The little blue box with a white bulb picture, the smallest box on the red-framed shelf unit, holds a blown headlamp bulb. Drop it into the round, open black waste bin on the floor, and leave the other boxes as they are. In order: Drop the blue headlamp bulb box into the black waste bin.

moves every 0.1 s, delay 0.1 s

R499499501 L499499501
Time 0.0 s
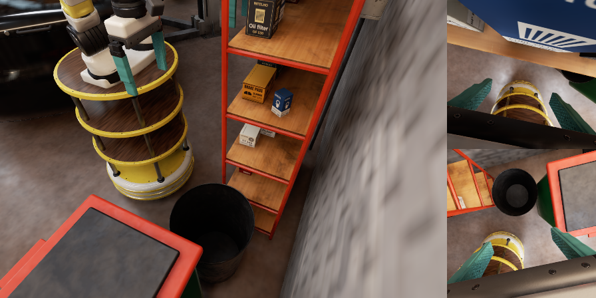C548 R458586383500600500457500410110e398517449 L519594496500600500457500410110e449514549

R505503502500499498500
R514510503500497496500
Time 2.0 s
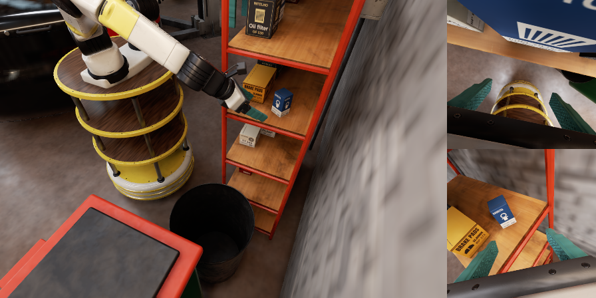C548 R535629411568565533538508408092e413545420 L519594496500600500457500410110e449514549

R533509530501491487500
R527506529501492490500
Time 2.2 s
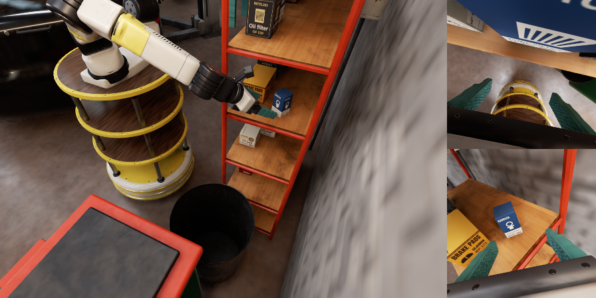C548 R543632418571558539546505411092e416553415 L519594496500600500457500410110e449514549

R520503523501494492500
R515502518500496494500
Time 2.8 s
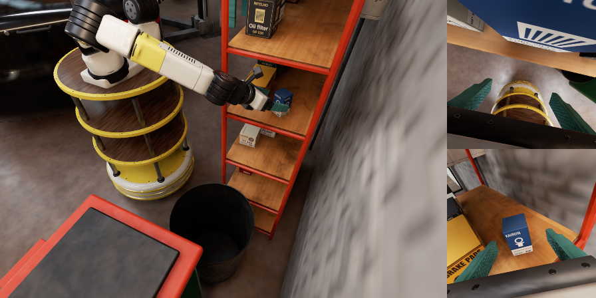C548 R552634427573550546553500415092e422564412 L519594496500600500457500410110e449514549

R499499501500500500495
R501501505
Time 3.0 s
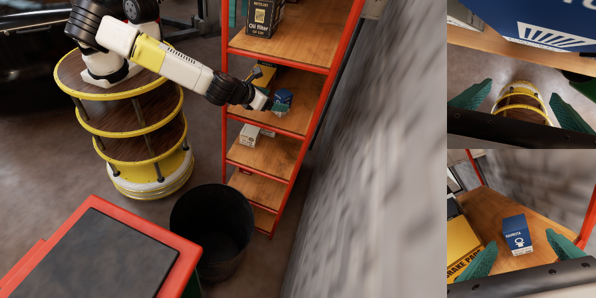C548 R552634427573550546553500415092e422564412 L519594496500600500457500410110e449514549

R505505511
R511509515500499500500
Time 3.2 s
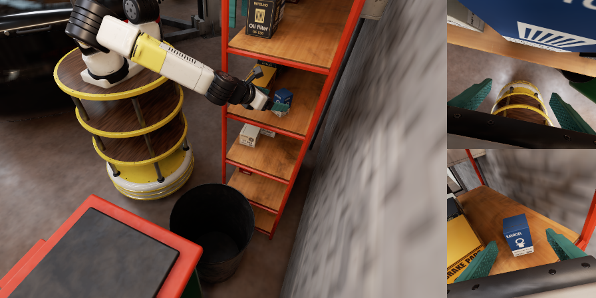C548 R552634428573550546553500415092e422564412 L519594496500600500457500410110e449514549

R516511517500498500495
R517512516500498500495
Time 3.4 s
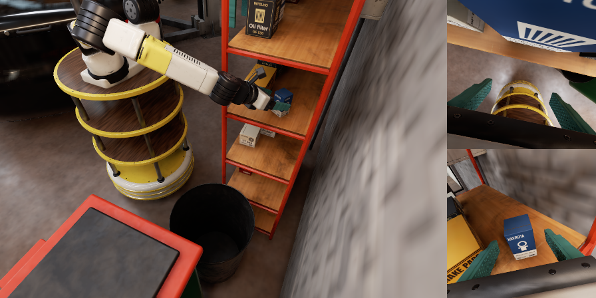C548 R555637431573550547554500416084e425566412 L519594496500600500457500410110e449514549

R516512514500498500495
R513509511500499500495
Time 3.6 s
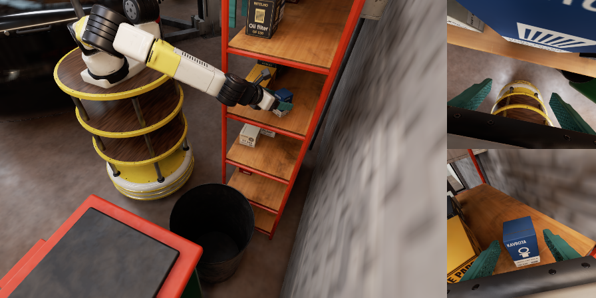C548 R559640434572550548556500417079e429569414 L519594496500600500457500410110e449514549

R510506509500500499494
R506504506
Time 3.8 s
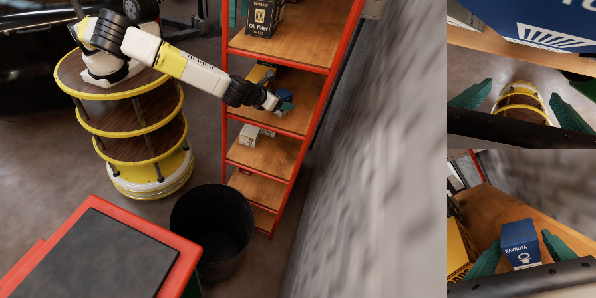C548 R562642437571550549556501417073e433572415 L519594496500600500457500410110e449514549

hold
hold
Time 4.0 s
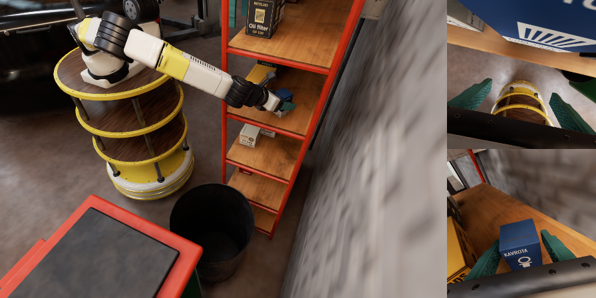C548 R564643438572550549556500417073e434573415 L519594496500600500457500410110e449514549

R499499500499500500495
hold
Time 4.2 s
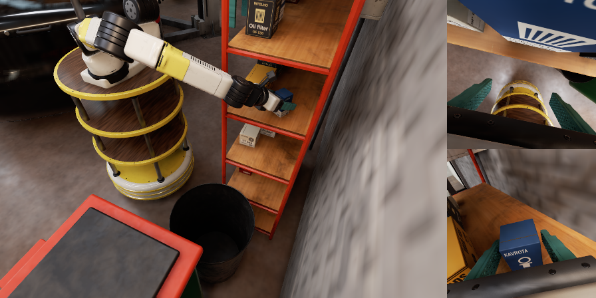C548 R564643438572550549556500417068e434573415 L519594496500600500457500410110e449514549

R499499501500500500495
L499500501
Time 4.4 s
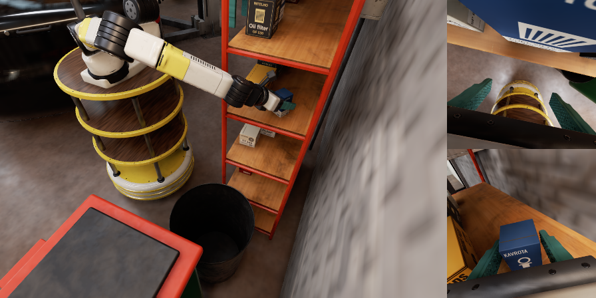C548 R564643437572550548556500417063e434573416 L519594496500600500457500410110e449514549

R499499501500500500495
hold
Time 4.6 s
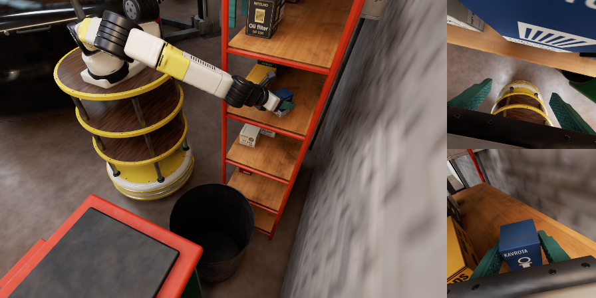C548 R564643437572550549556500417058e434573416 L519594496500600500457500410110e449514549

R499499501500500500495
hold
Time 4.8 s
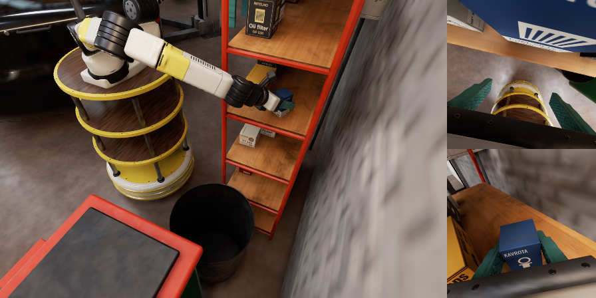C548 R564643438572550549556500417053e434573416 L519594496500600500457500410110e449514549

R499499501500500500495
hold
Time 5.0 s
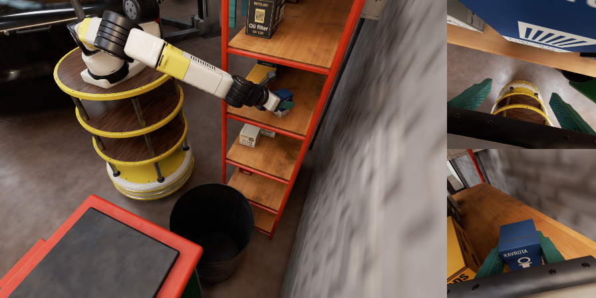C548 R564643438572550549556500417049e434573416 L519594496500600500457500410110e449514549

R499499501500500500495
hold
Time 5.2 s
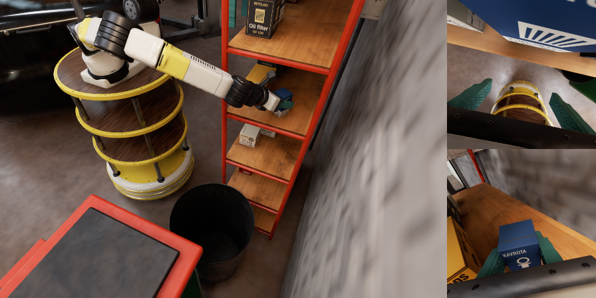C548 R564643438572550549556500417049e434573416 L519594496500600500457500410110e449514549

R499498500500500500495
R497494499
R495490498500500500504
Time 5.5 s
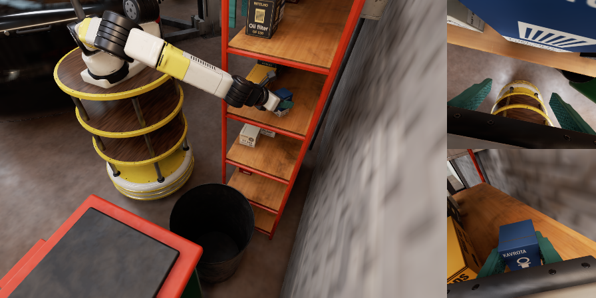C548 R564643437572550549556500417049e434573416 L519594496500600500457500410110e449514549

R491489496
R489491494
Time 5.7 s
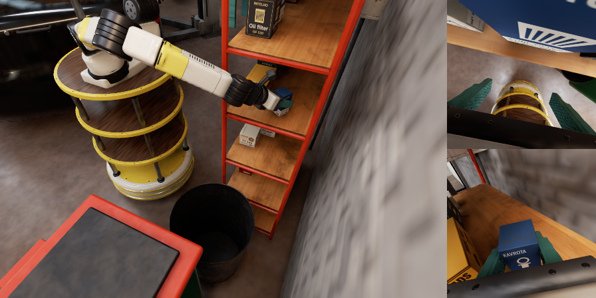C548 R563641437572550549556500417049e433572415 L519594496500600500457500410110e449514549

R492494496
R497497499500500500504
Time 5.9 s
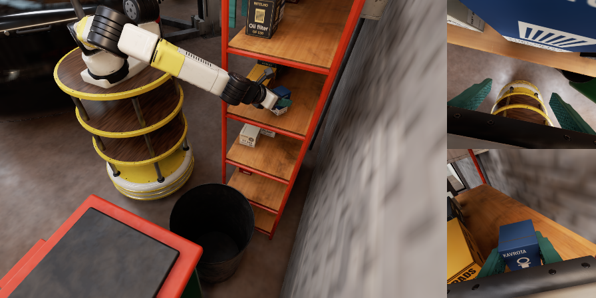C548 R560639435572550549556500417049e431570415 L519594496500600500457500410110e449514549

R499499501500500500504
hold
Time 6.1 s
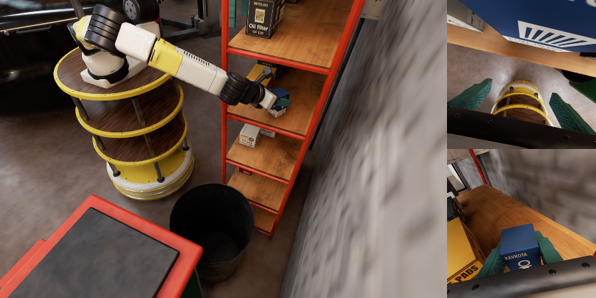C548 R560638435572550549556500417050e430569414 L519594496500600500457500410110e449514549

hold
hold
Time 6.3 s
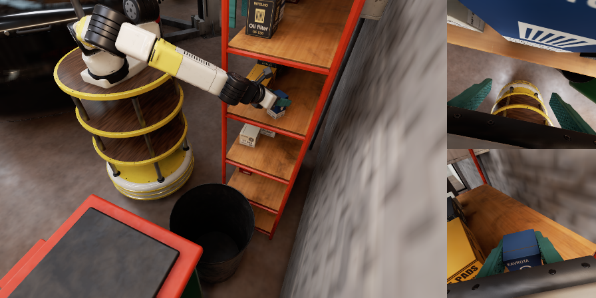C548 R560638435572550549556500417050e430569414 L519594496500600500457500410110e449514549

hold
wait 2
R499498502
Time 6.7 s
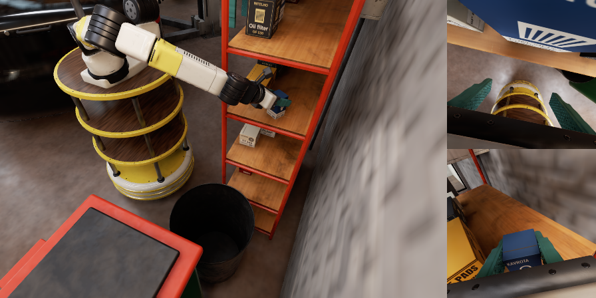C548 R560638435572550549556500417049e430569414 L519594496500600500457500410110e449514549

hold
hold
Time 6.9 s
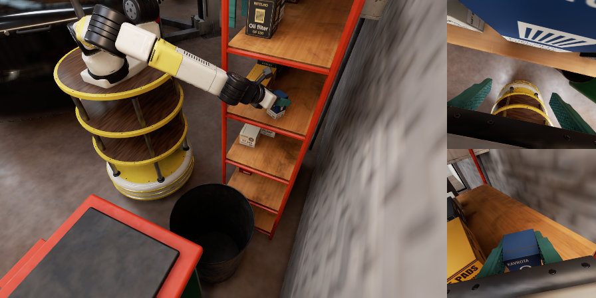C548 R560638435572550549556500417049e430569414 L519594496500600500457500410110e449514549

hold
R495496492
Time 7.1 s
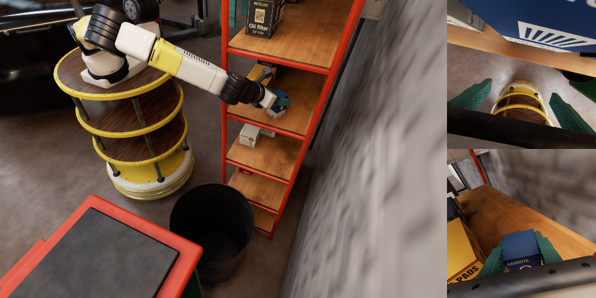C548 R560638435572550549556500417049e430569414 L519594496500600500457500410110e449514549

R490493482
R485490472
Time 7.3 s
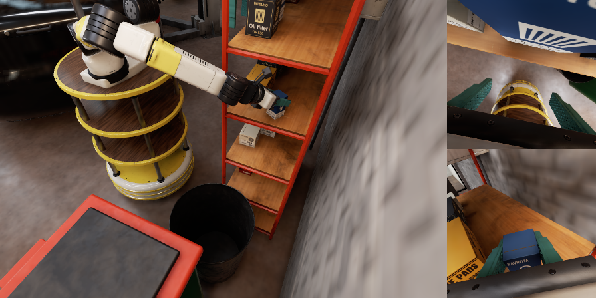C548 R559638434572550549556500417049e430569414 L519594496500600500457500410110e449514549

R482489466
R479488460
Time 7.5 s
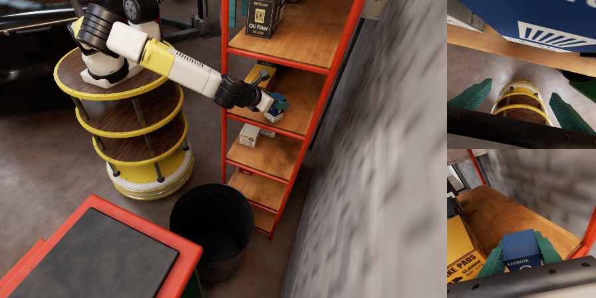C548 R555635426572550548556500417049e427568413 L519594496500600500457500410110e449514549

R477491459
R474504463
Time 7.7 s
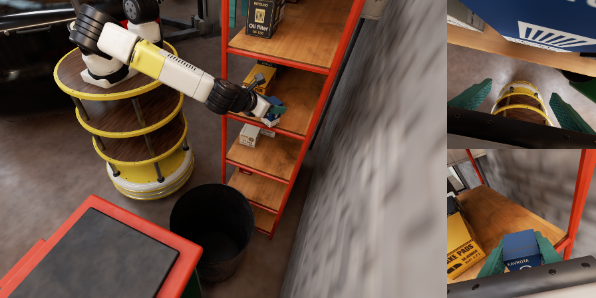C548 R550633416572550549556500417049e423568411 L519594496500600500457500410110e449514549

R472520468
R471532474499501501500
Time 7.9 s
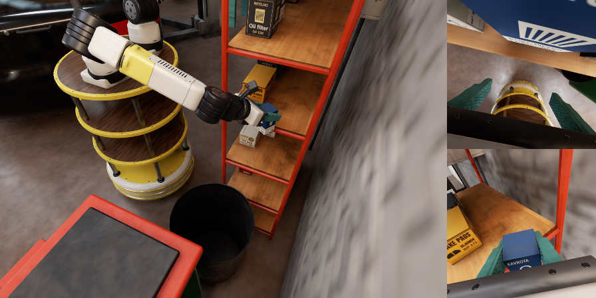C548 R546634410572550549556500417049e420569408 L519594496500600500457500410110e449514549

R472537478499502502500
R474539481498503503500
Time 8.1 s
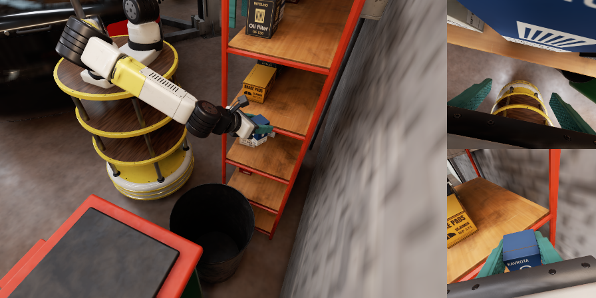C548 R538643403572551548555500417049e416573405 L519594496500600500457500410110e449514549

R475541483498503504500
R476542485498503505500
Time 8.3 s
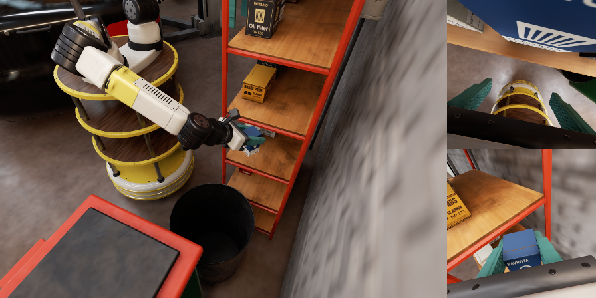C548 R533652398571553545553501415049e413576402 L519594496500600500457500410110e449514549

R476544485498504505500
R476545486497505505500
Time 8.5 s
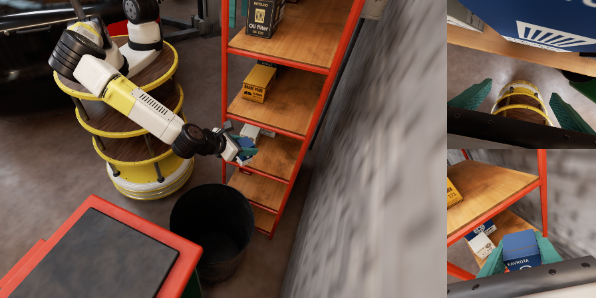C548 R527662395570557543551502414049e410579400 L519594496500600500457500410110e449514549

R477544487497505505500e497515495
R478544488497504505500e499517496
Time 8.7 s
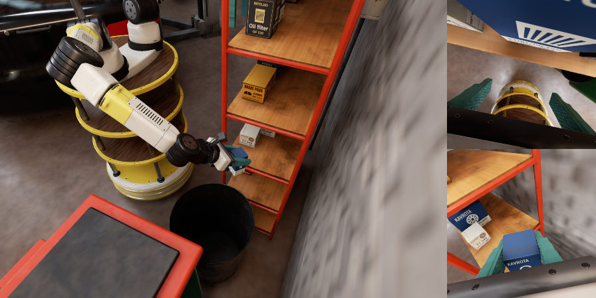C548 R522672392570560539548502412049e408583399 L519594496500600500457500410110e449514549

R479545489497504505500e499520496
R479546489497505506500e500521496
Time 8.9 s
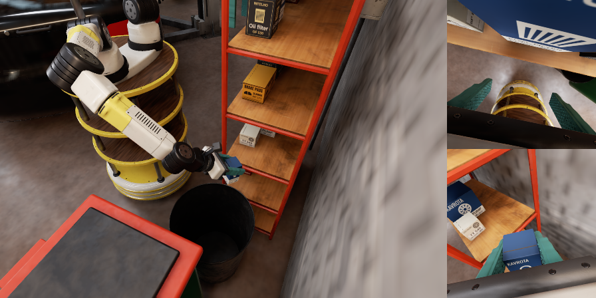C548 R517682389569563536545502411049e407586398 L519594496500600500457500410110e449514549

R480546489498505506500e501522497
R481547490497504505500e502524498
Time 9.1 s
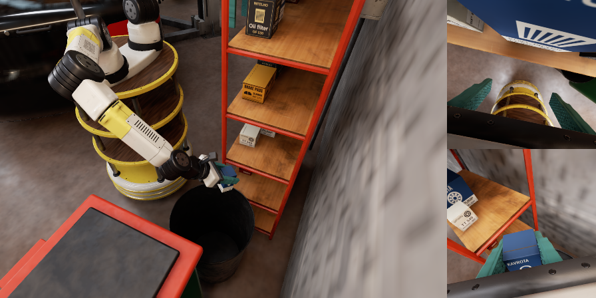C548 R513693386567567532542502409049e407591397 L519594496500600500457500410110e449514549

R481548491497504505500e503525499
R482547491497505505500
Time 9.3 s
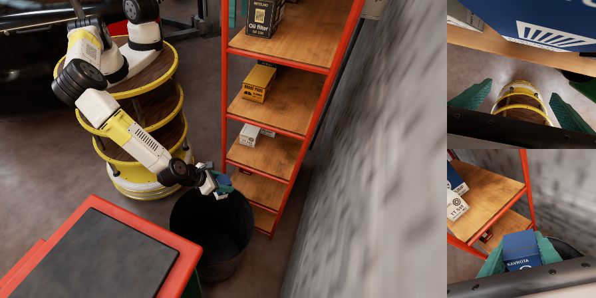C548 R509704384566570529539502408049e406596396 L519594496500600500457500410110e449514549

R483547491497505506500
R484548492497505506500
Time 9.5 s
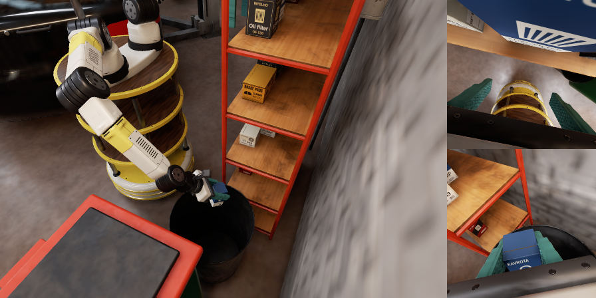C548 R505715382564573526536502407049e407602396 L519594496500600500457500410110e449514549

R485549493497504505500
R487549494497504504500
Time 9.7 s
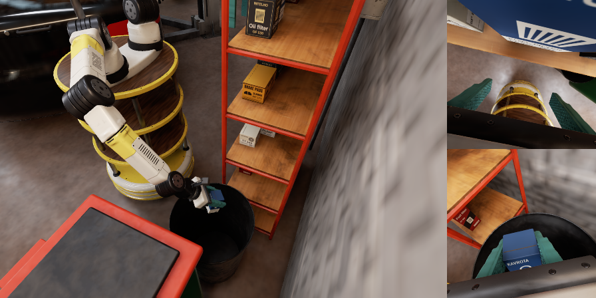C548 R502726380561576522532502405049e408608396 L519594496500600500457500410110e449514549

R488549495497504505500
R490546496498504504500
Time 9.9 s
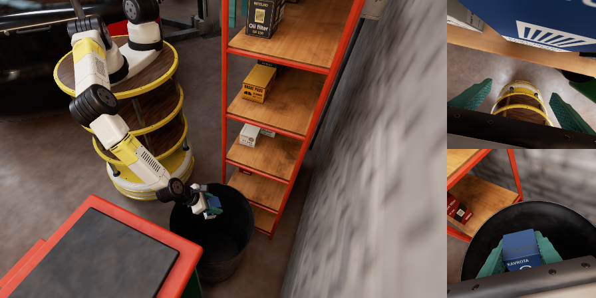C548 R499737378559578519530501404049e408616397 L519594496500600500457500410110e449514549

R492542496498504504500
R494537498498503503500
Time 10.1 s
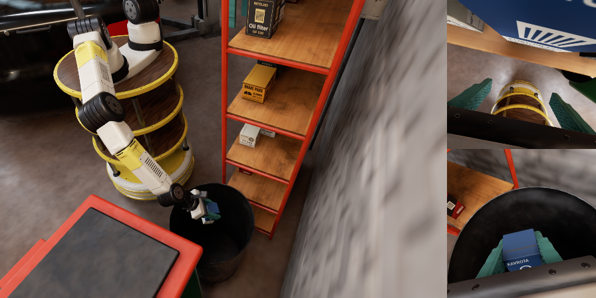C548 R497747377557580517527501404049e410624399 L519594496500600500457500410110e449514549

R496531499498502502500
R497523500
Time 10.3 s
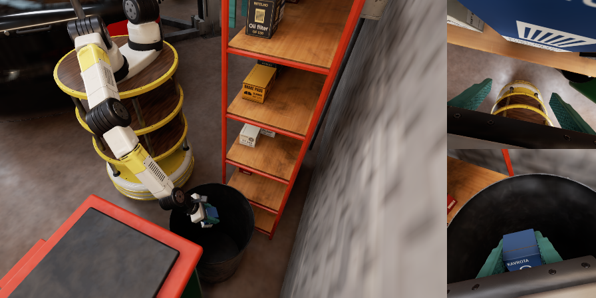C548 R496755377556581515525501403049e412631402 L519594496500600500457500410110e449514549

R499515500
R500507500
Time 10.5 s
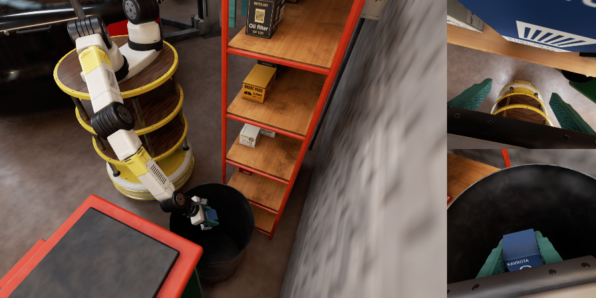C548 R495760376556582514525500403049e413637404 L519594496500600500457500410110e449514549

hold
R499499501
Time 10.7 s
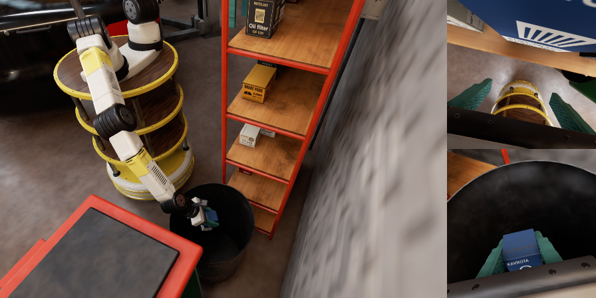C548 R496762376556582514525500403049e414639405 L519594496500600500457500410110e449514549

hold
R499499501500500500540
R500498501500500500540
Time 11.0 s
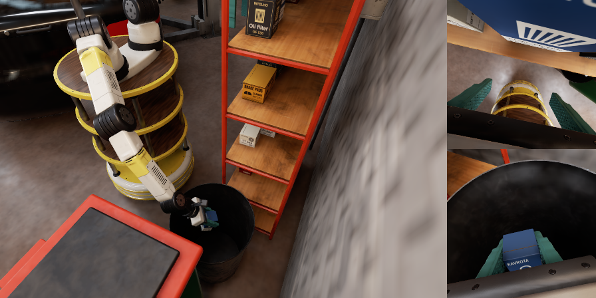C548 R495762376556582514525500403049e413639405 L519594496500600500457500410110e449514549

R500498501500500500540
R500498501500500500540
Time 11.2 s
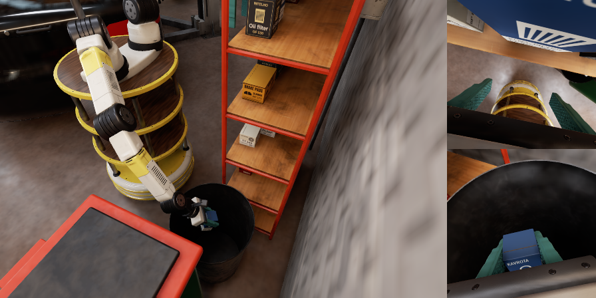C548 R496762377556582514525500403050e414639405 L519594496500600500457500410110e449514549

R499499501500500500540
R499499500500500500528
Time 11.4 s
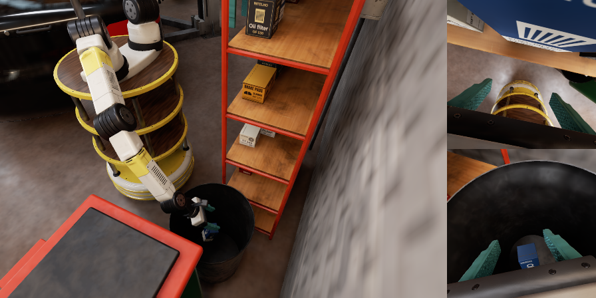C548 R496762377556582514525500403089e414639405 L519594496500600500457500410110e449514549

hold
hold
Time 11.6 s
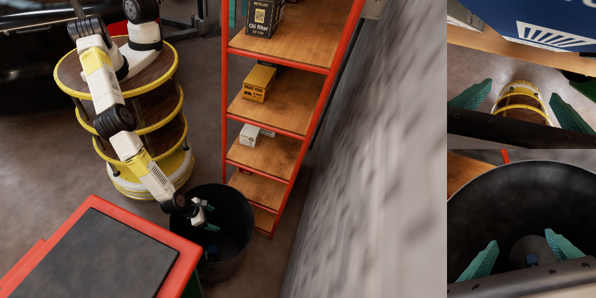C548 R495762376556582514525500403092e414640405 L519594496500600500457500410110e449514549

hold
hold
